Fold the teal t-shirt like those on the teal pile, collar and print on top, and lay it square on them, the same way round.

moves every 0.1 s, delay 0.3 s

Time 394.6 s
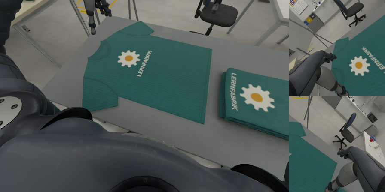C565 R553541355500600500531500595096t515488623i521606624m504606625r487607622l472604602e603528286 L458558356500600500469500405096t515512623i521394624m504394625r487393622l472396602e384551312 E518564

hold
E490499
E466497
E432493
E400490
E379488
E376488
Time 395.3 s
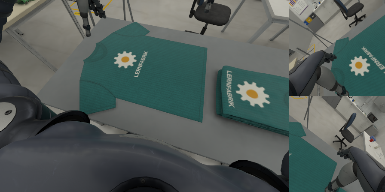C564 R539542360500600500520500598096t515488623i521606624m504606625r487607622l472604602e597528298 L444558350500600500480500402096t515512623i521394624m504394625r487393622l472396602e376551298 E512564

E392490
E423493
hold
hold
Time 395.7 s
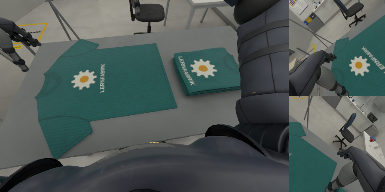C561 R482542365500600500475500597096t515488623i521606624m504606625r487607622l472604602e560529334 L400559315500600500525500403096t515512623i521394624m504394625r487393622l472396602e361552238 E486561

hold
hold
hold
hold
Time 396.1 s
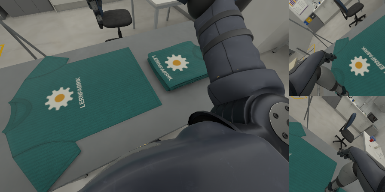C560 R456542359500600500456500590096t515488623i521606624m504606625r487607622l472604602e539529344 L386559293500600500544500410096t515512623i521394624m504394625r487393622l472396602e363552210 E474560

hold
B496500500
B483500500
B467500500
B456500500
B455500500
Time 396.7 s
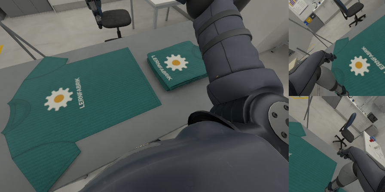C560 R455543359500600500456500590096t515488623i521606624m504606625r487607622l472604602e539529343 L386559293500600500544500410096t515512623i521394624m504394625r487393622l472396602e364552209 E474560

B462500500
B478500500
hold
hold
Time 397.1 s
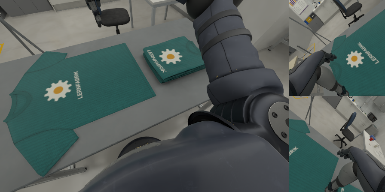C560 R455542359500600500456499590096t515488623i521606624m504606625r487607622l472604602e539529344 L386559293500600500544500410096t515512623i521394624m504394625r487393622l472396602e363552210 E474560

hold
hold
hold
hold
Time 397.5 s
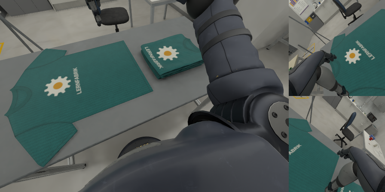C560 R455543359500600500456500590096t515488623i521606624m504606625r487607622l472604602e539529343 L386560293500600500544500410096t515512623i521394624m504394625r487393622l472396602e364552209 E474560

hold
R500500501 L500500501
R500497500 L500497500
R501491499e500492500 L500492499e500492500
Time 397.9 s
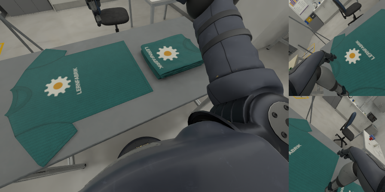C560 R455542359500600500456500590096t515488623i521606624m504606625r487607622l472604602e539529344 L386559293500600500544500410096t515512623i521394624m504394625r487393622l472396602e363552210 E474560

R500486499e500486500 L500486499e500485499
R500481500e500481500 L501481500e500481500
R500478500e500479500 L501477500e500480502
R501474500e500476500 L500474500e500477502
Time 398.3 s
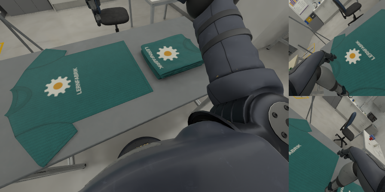C560 R455542359500600500456500590096t515488623i521606624m504606625r487607622l472604602e539528344 L386559293500600500544500410096t515512623i521394624m504394625r487393622l472396602e363551210 E474560

R501474500e500475499 L500474500e500476502
R500478500e500478500 L500478500e500479501
R500480500e500480500 L500480500e500480500
R500481500e500481500 L500481500e500480499
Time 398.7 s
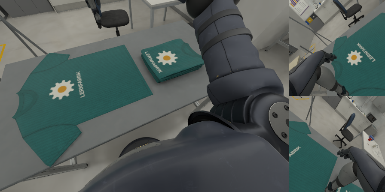C560 R455541359500600500456500590096t515488623i521606624m504606625r487607622l472604602e539528344 L386558293500600500544500410096t515512623i521394624m504394625r487393622l472396602e363552210 E474560

R500481500e500482500 L500481500e500481499
R500482500e500482500 L500482500e500482500
R500482500e500482500 L500482500e500482500
R500482500e500482500 L501482500e500482500
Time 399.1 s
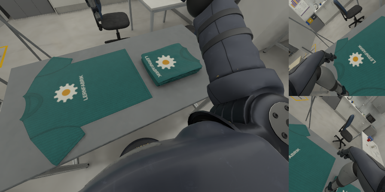C560 R455540359500600500456500590096t515488623i521606624m504606625r487607622l472604602e539527343 L386557293500600500544500410096t515512623i521394624m504394625r487393622l472396602e363550211 E474560

R501481500e500482500 L501481500e500482500
R501482499e500482500 L500482500e500482500
R500483500e500482500 L500482500e500482500
R500483500e500482500 L500483500e500482499
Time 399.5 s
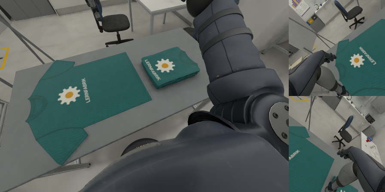C560 R455540359500600500456500590096t515488623i521606624m504606625r487607622l472604602e539527343 L386557293500600500544500410096t515512623i521394624m504394625r487393622l472396602e363550211 E474560

R500482500e500482500 L500482500e500482500
R500483500e500483501 L500483500e500483499
R500479500e500480500 L500480500e500480500
R500480499e500480500 L501480500e500480500
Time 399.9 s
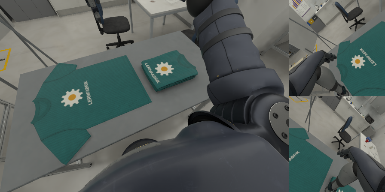C560 R455540359500600500456500590096t515488623i521606624m504606625r487607622l472604602e539527343 L386557293500600500544500410096t515512623i521394624m504394625r487393622l472396602e363550211 E474560

R501480499e500480500 L500479499e500480500
R501482500e501482501 L500482499e500481499
R500486501e502483501 L500486500e500481496
R500492500e501489501 L501492500e500487497
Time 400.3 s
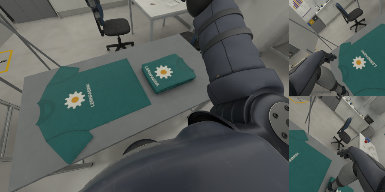C560 R455540359500600500456500590096t515488623i521606624m504606625r487607622l472604602e539528343 L386557293500600500544500410096t515512623i521394624m504394625r487393622l472396602e363551211 E474560

L500497500
hold
hold
hold
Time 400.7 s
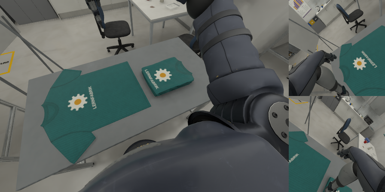C560 R455543359500600500456500590096t515488623i521606624m504606625r487607622l472604602e539529344 L386560293500600500544500410096t515512623i521394624m504394625r487393622l472396602e363552210 E474560

hold
E505499
E526497
E558495
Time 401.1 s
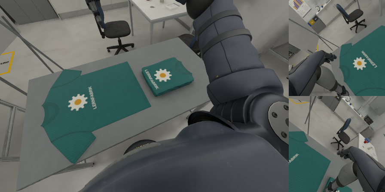C560 R455543359500600500456500590096t515488623i521606624m504606625r487607622l472604602e539529344 L386560293500600500544500410096t515512623i521394624m504394625r487393622l472396602e363552210 E474560

E590493
E608491
E605491
E582493
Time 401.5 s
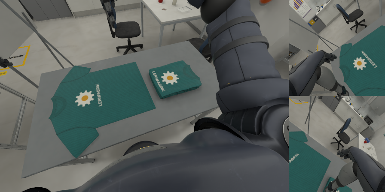C559 R480543364500600500474500597096t515488623i521606624m504606625r487607622l472604602e559529334 L399560313500600500526500403096t515512623i521394624m504394625r487393622l472396602e361552235 E485559

hold
hold
hold
hold
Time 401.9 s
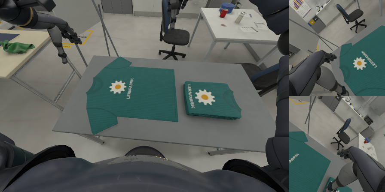C558 R529543361500600500512500599096t515488623i521606624m504606625r487607622l472604602e592530304 L435560344500600500488500401096t515512623i521394624m504394625r487393622l472396602e371553286 E507557

hold
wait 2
L497505501m500501500r500501500
L494512502m500501500r500502500l500501501
L490519503t500494502i500503501m500502500
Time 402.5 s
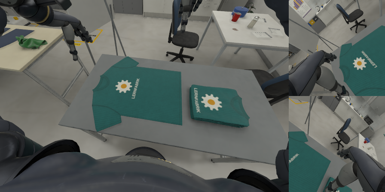C557 R533543361500600500514500599096t515488623i521606624m504606625r487607622l472604602e593530301 L438560345500600500486500401096t515512623i521394624m504394625r487393622l472396602e373553289 E508557

L487524504t500497501m500503500r500503500l500502501
L485529505t500494502i500503501
L483532506500501500500t500485503i500509502m500506500r500503500l500502501
L482533507t500497501i500502501m500501500
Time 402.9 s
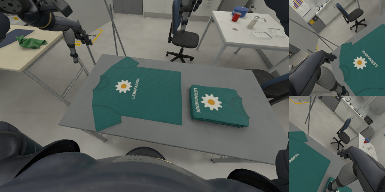C557 R533543361500600500514500599096t515488623i521606624m504606625r487607622l472604602e593530301 L435566346500600500486500401096t515509624i521396625m504395625r488395622l472397603e369554283 E508557

L483533507t500492501i500504501m500502500r500503500l500503502
L483533507t500504499i500499499m500501500r500503500l500502501
L483533507t500492501i500505501m500505500r500504500l500503502
L482533506t500504498i500501499m500503500
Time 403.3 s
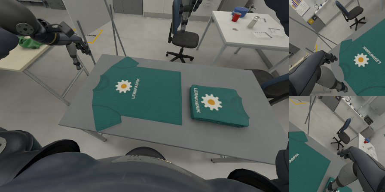C557 R533543361500600500514500599096t515488623i521606624m504606625r487607622l472604602e593530301 L428580349500600500485500401086t515501626i521401626m504399625r488399622l472399604e365553273 E508557

L482533506i500501499m500504500r500503500l500501500
L483533506501501500500i500500499l500502501
L483534507t500501499i500502499m500504500r500503500l501500500
L483533507t500497500r500503500l500503501
